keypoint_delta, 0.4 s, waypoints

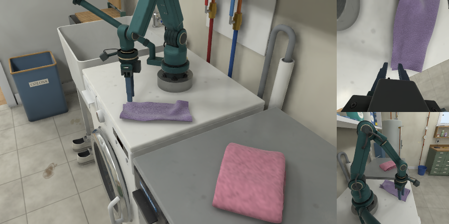R -139 555 870, -1 100 -7, -6 -7 -100, 29. Camera 595, 0 59 81, 100 0 0

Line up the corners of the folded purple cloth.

R497507505498501497500499497
